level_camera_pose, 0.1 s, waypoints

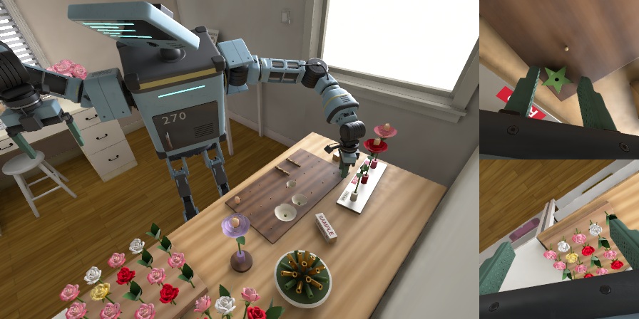R -531 348 533, 0 100 0, 93 0 37, 110. L 390 756 796, 0 100 0, 14 0 99, 45. Base. Camera 780, -6 63 77, 100 9 0
R367587383500600500593500537110 L597689449500600500514500599045 B500500500

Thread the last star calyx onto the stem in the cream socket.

L597689449500600500514500599042
